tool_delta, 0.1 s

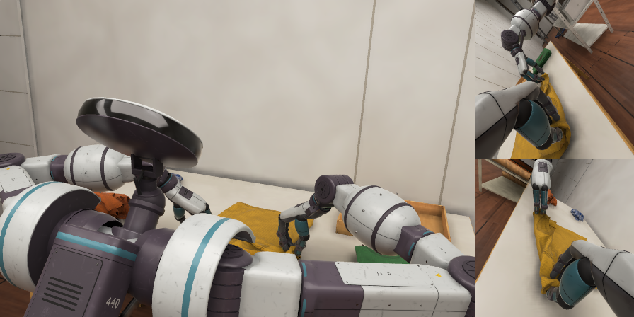R 184 645 1175, 1 100 1, -67 0 74, 20, tips 21 38 153, 30 78 155, 6 77 155. L -119 622 1232, 9 94 33, -97 1 25, 17, tips 22 -39 153, 30 -76 155, 5 -77 155. Base. Camera 1487, 1 30 96, 100 -3 0

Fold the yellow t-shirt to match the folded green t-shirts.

R499497498500500500524t500489500i500511499m500512500 L500501498500500500521t500510500i500489498m500491500 B500500500
